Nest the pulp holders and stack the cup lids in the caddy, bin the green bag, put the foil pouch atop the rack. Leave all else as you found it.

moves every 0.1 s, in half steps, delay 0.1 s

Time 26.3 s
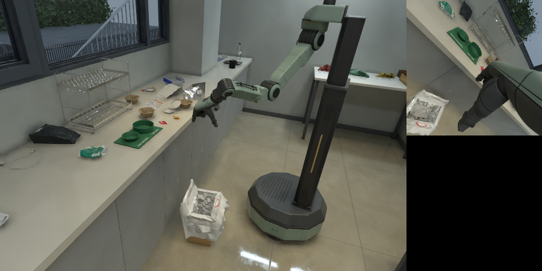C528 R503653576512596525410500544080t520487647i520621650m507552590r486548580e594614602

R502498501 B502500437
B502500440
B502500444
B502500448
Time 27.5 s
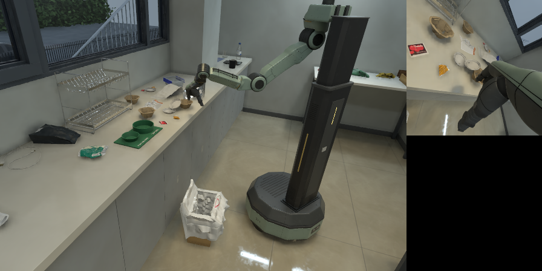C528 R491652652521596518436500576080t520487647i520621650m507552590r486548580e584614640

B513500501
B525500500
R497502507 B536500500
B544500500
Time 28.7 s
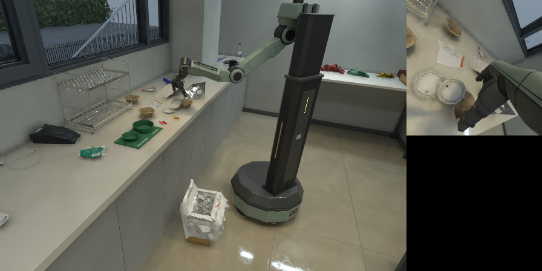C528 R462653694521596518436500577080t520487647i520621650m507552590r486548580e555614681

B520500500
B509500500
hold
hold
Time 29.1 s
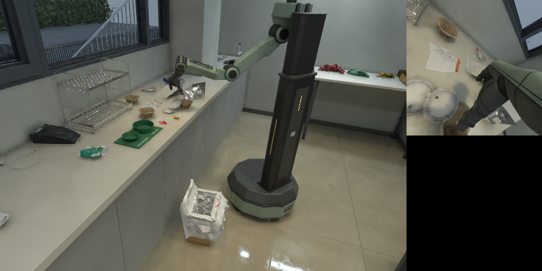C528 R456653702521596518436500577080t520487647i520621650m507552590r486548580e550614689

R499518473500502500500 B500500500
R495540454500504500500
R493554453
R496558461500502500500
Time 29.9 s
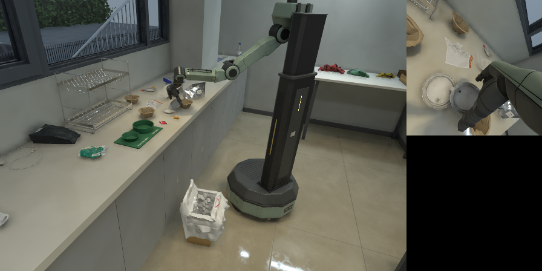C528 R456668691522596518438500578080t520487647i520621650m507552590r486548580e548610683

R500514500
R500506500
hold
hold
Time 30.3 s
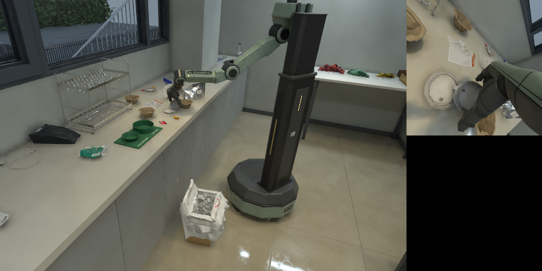C528 R456672691522596518438500578080t520487647i520621650m507552590r486548580e548610684

hold
Rt500503501i500497500
Rt500507501i500494500
Rt500510501i500492500
Rt500510500i500493499
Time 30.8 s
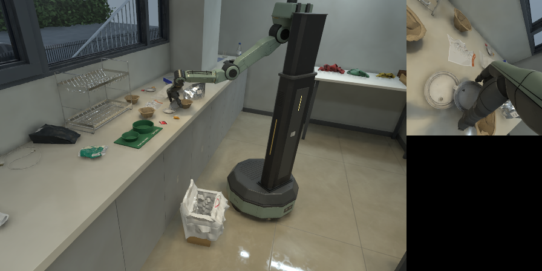C528 R456672691522596518438500578072t520492649i520614651m507552590r486548580e548610684

Rt500510500i500493499
Rt500510500i500497500
Rt500502500m500500499
Rt500501501i500496501m500500497r500501497
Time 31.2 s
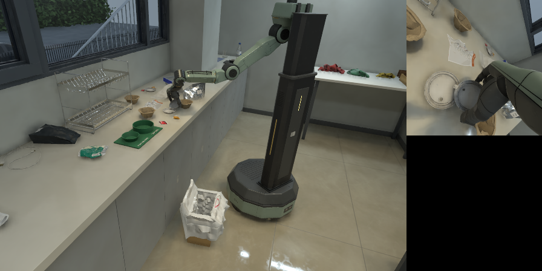C528 R456672691522596518438500578061t520501649i520610650m507552590r486548580e548610684

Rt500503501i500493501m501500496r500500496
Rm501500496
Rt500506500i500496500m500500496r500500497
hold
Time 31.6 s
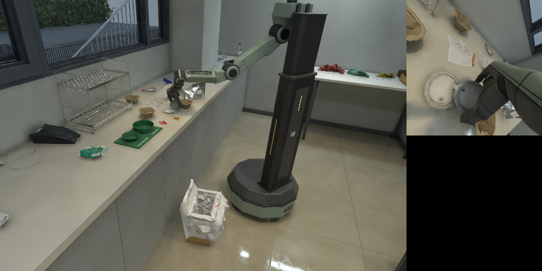C528 R456672691522596518438500578061t520500649i519608650m508553586r486548576e548610684

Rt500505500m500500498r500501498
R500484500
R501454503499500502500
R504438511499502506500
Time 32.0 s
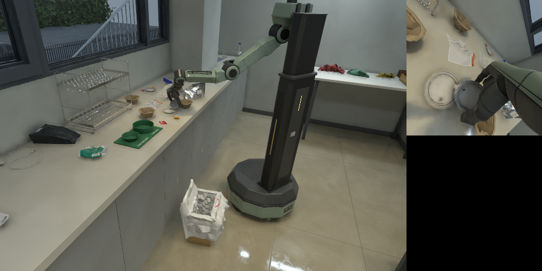C528 R456671691522596518438500578060t520501649i519608650m508553583r486549574e548610684

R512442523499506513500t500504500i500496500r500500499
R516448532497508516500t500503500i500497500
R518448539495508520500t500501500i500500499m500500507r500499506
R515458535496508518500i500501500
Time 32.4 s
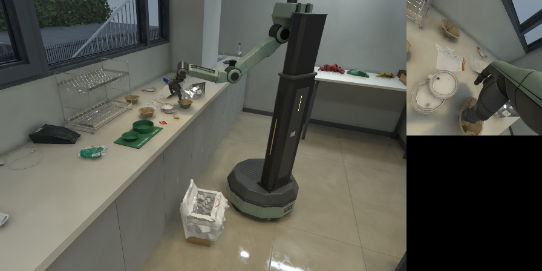C528 R458658695513598515441496580052t520506649i520603650m508553583r486549573e553617686

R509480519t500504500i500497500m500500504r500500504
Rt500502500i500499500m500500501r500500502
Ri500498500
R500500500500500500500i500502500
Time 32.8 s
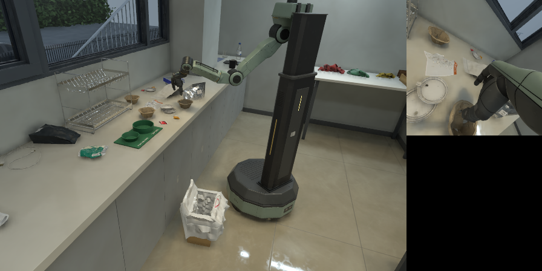C528 R459652700506599513444493582049t520509649i520602650m508552589r486548579e557621689

Rt500499500i500503500
Rt500495500i500507500
Rt500492500i500509500
Rt500490500i500510500
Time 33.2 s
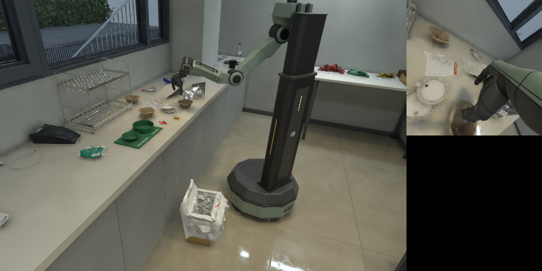C528 R459652700506599513444493582052t520507649i520605650m508552589r486548580e557621689

Rt500489500i500510500
Rt500489499i500510499
Rt500490498i500509498
Rt500494499
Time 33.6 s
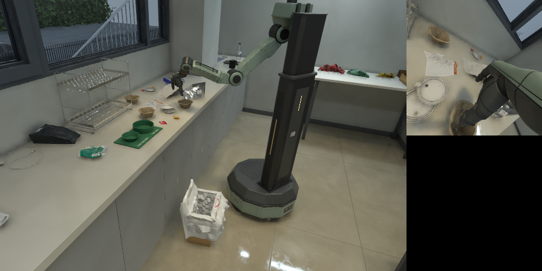C528 R459652700506599513444493582073t520493649i519620650m508552589r486548580e557621689

hold
hold
hold
hold
hold
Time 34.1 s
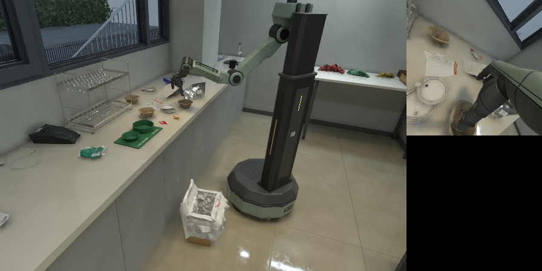C528 R459652700506599513444493582082t520487648i519625648m508552589r486548580e557621689

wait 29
R498500499499500502500
R490508493495506506500
R480518486490512513500
R473524481485516519500
R468528479483518523500
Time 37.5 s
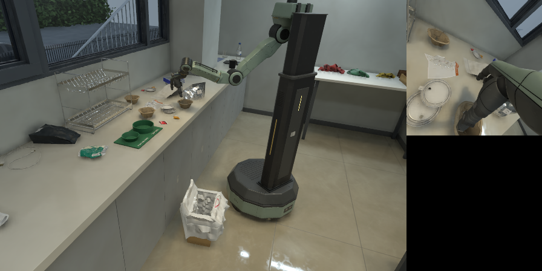C528 R457654698501600509448493585082t520487648i519625648m508552589r486548580e556621689

R468530479483518523500
R469530477483518523500
R467530476482518525500
R469532477483518523500
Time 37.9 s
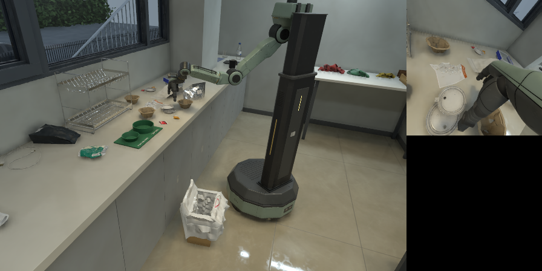C528 R449661692485599496462497592082t520487648i519625648m508552589r486548580e556620688

R475538482487514518500
R483544488492510514500
R493546492494506508500
R497540497
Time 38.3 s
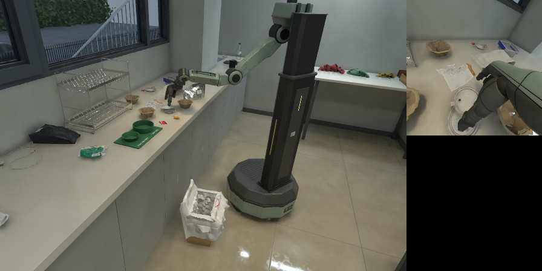C528 R442670688470595489473502596082t520487648i519625648m508552589r486548580e555619688

R500532500
R502522501
R502512501
R500506500
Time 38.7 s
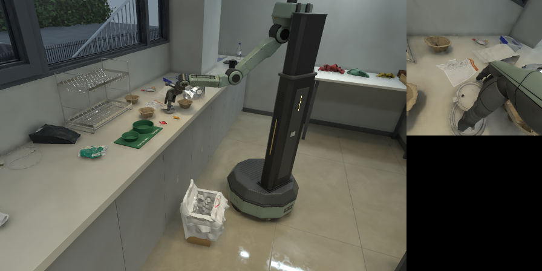C528 R442677688469594488473503596082t520487648i519625648m508552589r486548580e555619687

hold
hold
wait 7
Rt500501500i500493502
Rt500504501i500489502
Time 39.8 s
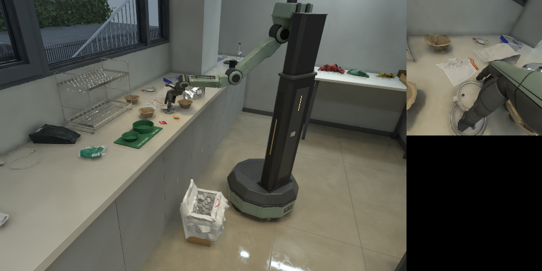C528 R442678688469594488473503596082t520487648i519625648m508552589r486548580e555619687

Rt500507501i500488501
Rt500509501i500489500
Rt500510500i500490500
Rt499510500i500495500
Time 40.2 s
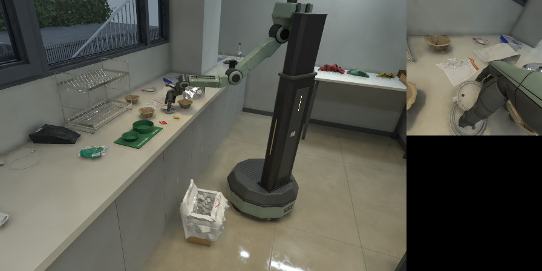C528 R442678688469594488473503596067t520495649i519611650m508552589r486548580e555619687

Rt499504500i500499500
Rt500502501i500495501m500500499r500500498
Rm500500497r500500497
Rt501503500i500493500m500500496r500500496
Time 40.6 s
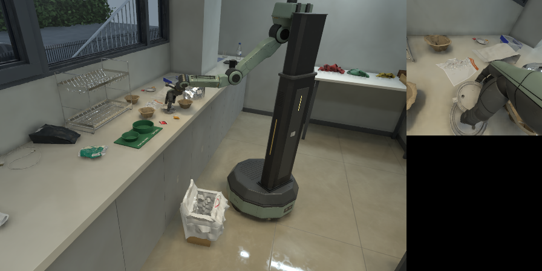C528 R442678688469594488473503596061t519500649i519608650m508552589r486548580e555619687

Ri501495500m500500496r500500497
Rt500505501i500497500m500500497r500501497
hold
R502498501
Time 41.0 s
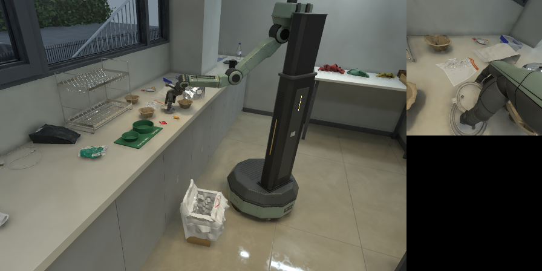C528 R442678688469594488473503596061t520499649i520605650m508552584r486549575e555619687

R502476501
R503448503
R510428516
R523420532
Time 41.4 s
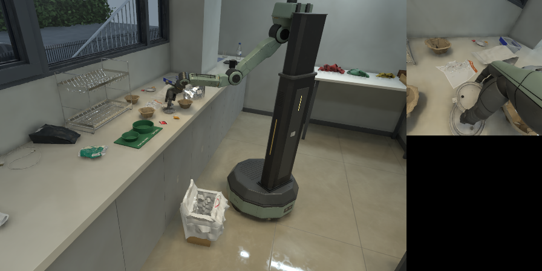C528 R442672688469594488473503596060t520500649i519606650m508552583r486549574e556620688

R530420544501500498500
R532422550501502498500
R534424551501502498500
R538428552
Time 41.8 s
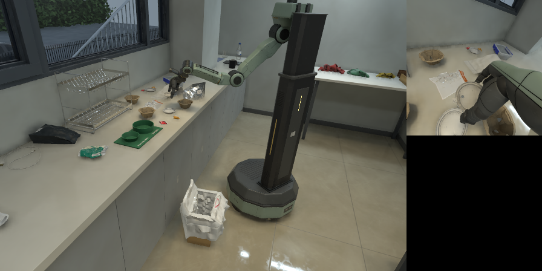C528 R448654697469594488474503596060t520500649i519606650m508552583r486549574e559624692

R538432557501502498500
R539434559
R544440564501502498500
R548448570502504496500
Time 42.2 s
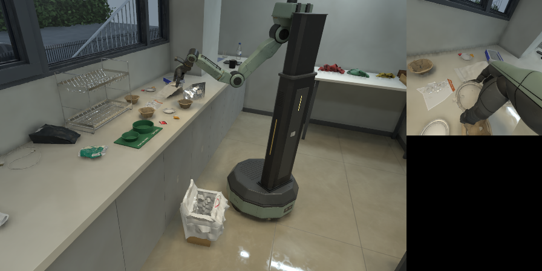C528 R458637710469594489474503597060t520500649i519605650m508552583r486549574e561627699

R550460573
R551472576
R552486574501502498500
R549496571502504496500
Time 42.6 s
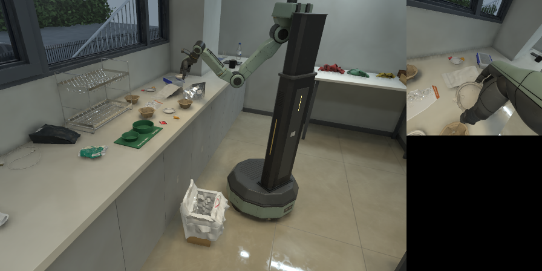C528 R468630725470595490476503597060t520500649i519605650m508552583r486549574e564629704

R540502557
R528504541
R517504525
R508502512
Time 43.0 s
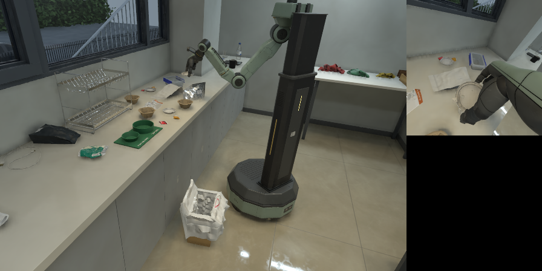C528 R476630738471595491477503597060t520500649i519605650m508552583r486549574e568633710

R502500505
hold
hold
hold
B501500502
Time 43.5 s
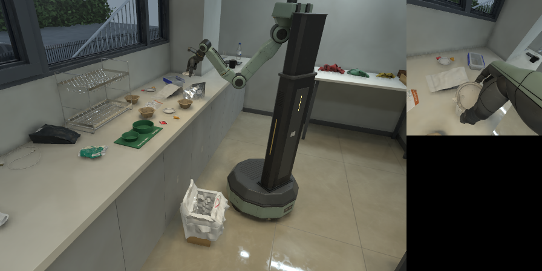C528 R477630739471595491478502597060t520500649i519605650m508552583r486549574e569633711

B502500507
B504500514
R500500500 B506500521
R501500498 B507500527
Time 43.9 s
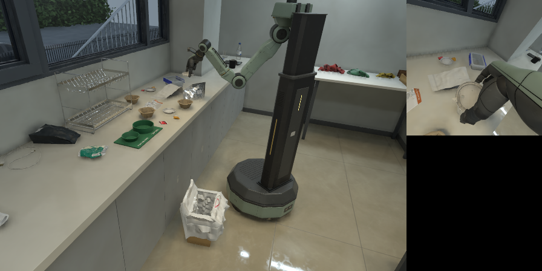C528 R476630737471595490476502597060t520500649i519606650m508552583r486549574e568633710

B508500533
B510500538
R498500499 B512500543
R498500499 B513501547
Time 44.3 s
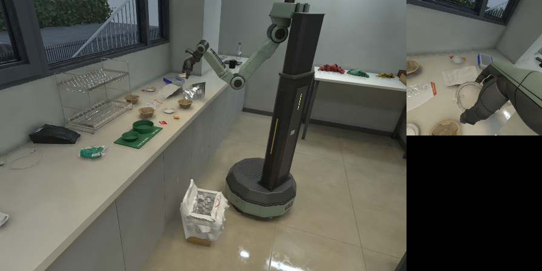C528 R470630723472595488466502594060t520500649i519605650m508552583r486549574e564633706

B514501552
B516501555
B517501558
B517501561
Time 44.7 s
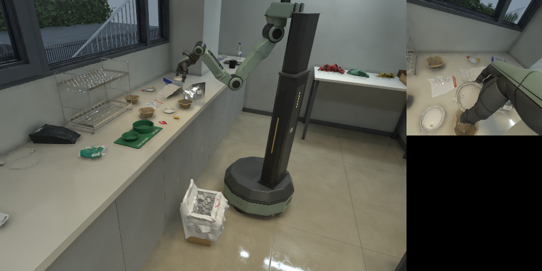C528 R463630701475595483452502587060t520500649i519605650m508552583r486549574e558633699

B517501563
R501500498 B518501565
B519501567
B519501568
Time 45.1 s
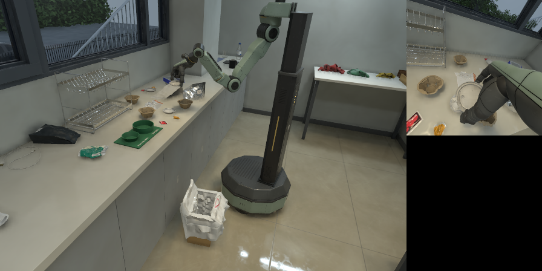C528 R459630672479595479435502576060t520500649i519605650m508552583r486549574e553633689

B518501567
B518501567
B518501566
B518501564
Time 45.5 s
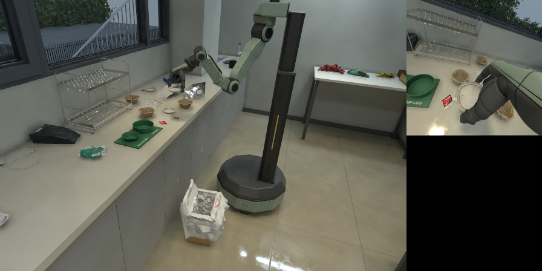C528 R461630641484595475421502561060t520500649i519605650m508552583r486549574e550633677

B517501561
B517501559
B516501555
B514501551
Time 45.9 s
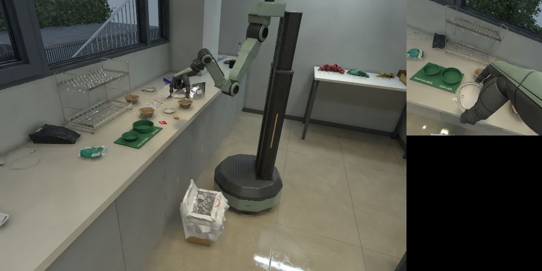C528 R469630613489595472411502545060t520500649i519605650m508552583r486549574e549633666

B512501547
B512501542
R499498502 B511501537
B509501531
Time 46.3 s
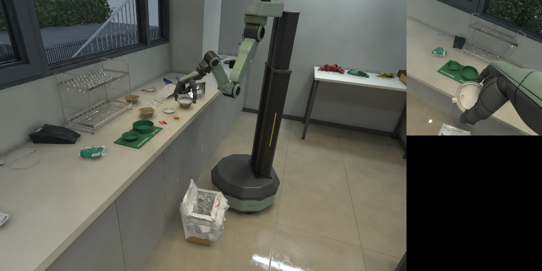C528 R479630594493595471405502531060t520500649i519605650m508552583r486549574e550633657

B507501526
B505501520
B504501514
R499500502 B502501508
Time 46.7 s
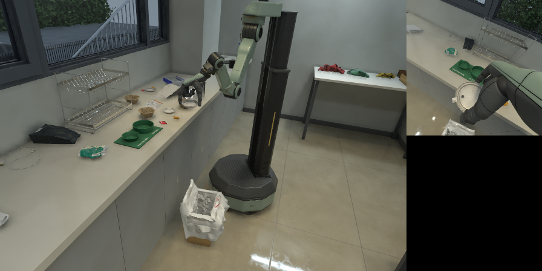C528 R485630583496595470403502523060t520500649i519605650m508552583r486549574e551633653

hold
hold
hold
R500502500 B500500500
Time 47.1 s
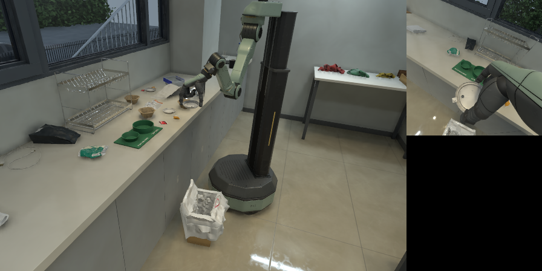C528 R486630582496595470402502521060t520500649i519605650m508552583r486549574e551633652

R500514500e500514500
R500532500e500532500
R500544500e502542501
R500548500e503544503
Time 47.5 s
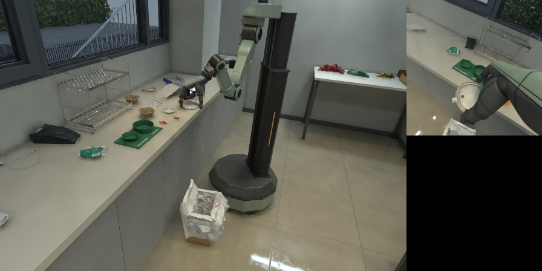C528 R486634582496595470402503521060t520500649i519605650m508552583r486549574e551637652

R500546500e503542503
R500538500e500538500
R500524500e496534494
hold
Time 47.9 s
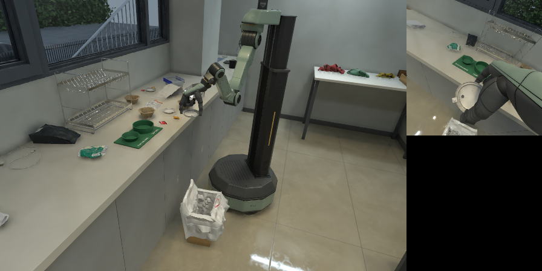C528 R486645582496595470402502521060t520500649i519605650m508552583r486549574e551648652

hold
hold
R501502503
hold
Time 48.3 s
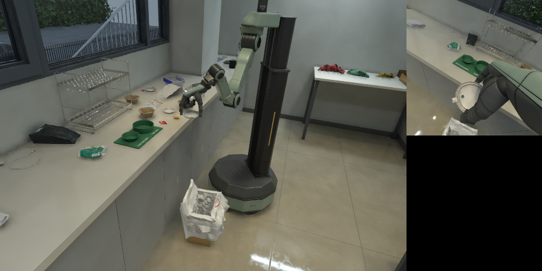C528 R486645582496595470402502521060t520500649i519605650m508552583r486549574e551648652

R492504507500504500500
R472514529499514502500
R454524549499522502500
R440532565498530504500
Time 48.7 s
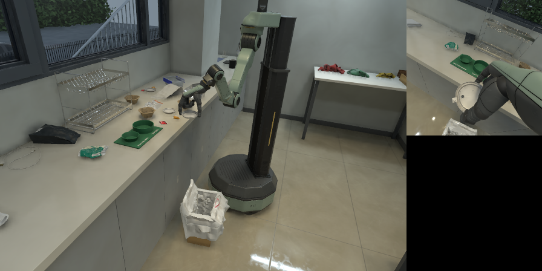C528 R483646584494595470403502526060t520500649i519605650m508552583r486549574e550649654

R433534571498532504500
R437532566498532504500
R446530557498528504500
R459522543498522504500
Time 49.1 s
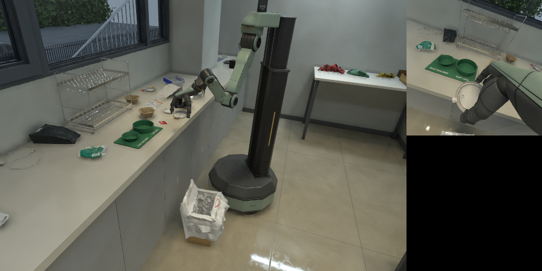C528 R469653599485595471412501548060t520500649i519606650m508552583r486549574e548651660

R472514529499514502500
R484508517499508502500
R492504507
R498502504502502501500
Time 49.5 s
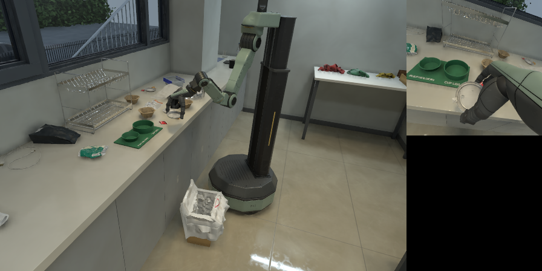C528 R462657606481594472418500558060t520500649i519605650m508552583r486549574e546652663

hold
hold
R466500498
R432502496
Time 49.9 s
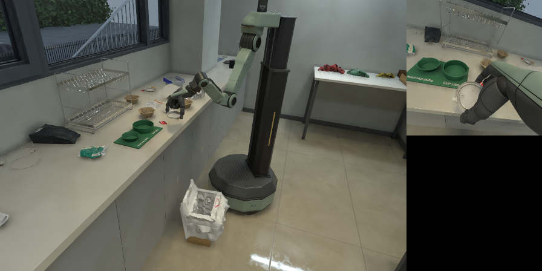C528 R461657607480594473419500558060t520500649i519605650m508552583r486549574e546652663

R408504496
R395506494
R391506493497502501500
R391504493
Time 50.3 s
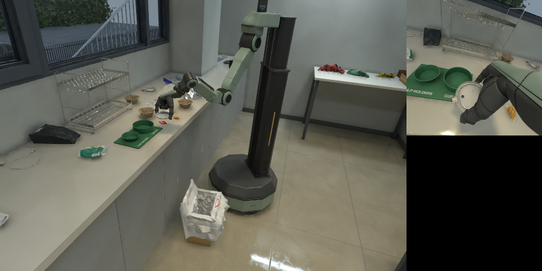C528 R442658605481594473419500558060t520500649i519606650m508552583r486549574e535645660

R393504494
R400508494
R433522498
R472538498
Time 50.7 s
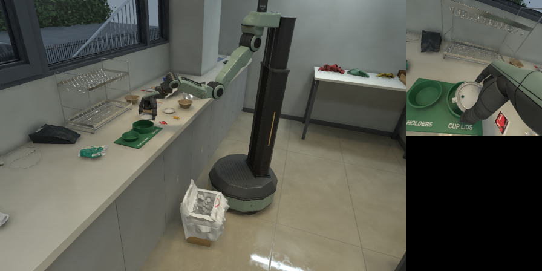C528 R419660603481594473419501559060t520500649i519606650m508552583r486549574e521633656

R496538500
R500526500
R500516500
R500510500
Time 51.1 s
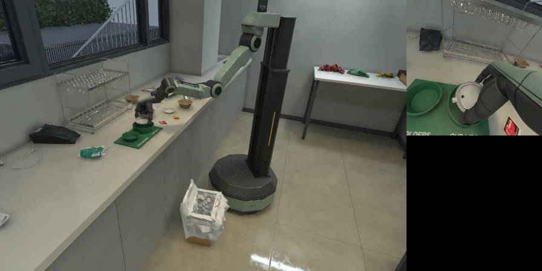C528 R415667603480594472419500559060t520500649i519605650m508552583r486549574e520633656

hold
hold
hold
Rt500502500i500498500m500500499
Rt500501500i500499500m500500499
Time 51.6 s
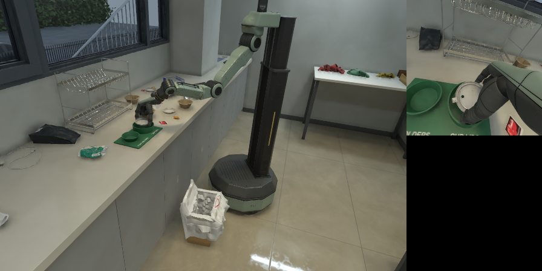C528 R415668603480594472419500559060t520500649i519606650m508552583r486549574e520633656

Rt500499500i500501500m500500501
Rm500500501
Rt500499500i500501500
Rt500499500i500502500
Rt500495500i500505500
Rt500491499i500511500m500500503r500500503
Rt500492499i500511500m500500504r500499504
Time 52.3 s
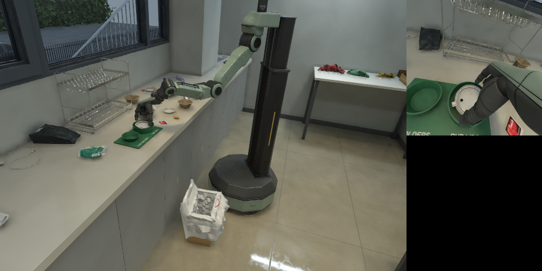C528 R415668603480594472419500559068t519494649i519611650m508552584r486549574e520633656

Rt500495499i501511498m500500504r500499504
Rm500500503
Rr500500502
Rt500499500
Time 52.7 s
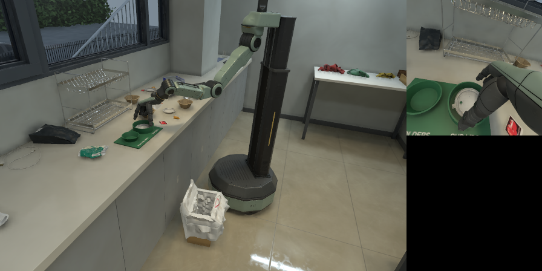C528 R415668603480594472419500559081t519488648i520624648m508552589r486548579e520633656

Ri500501500
hold
hold
hold
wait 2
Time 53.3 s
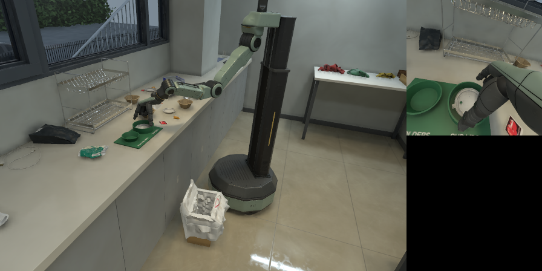C528 R415668603480594472419500559082t520487648i520625648m508552589r486548580e520633656

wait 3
R500472500
R502444505
R508442530500498500500
R513458559497496501500
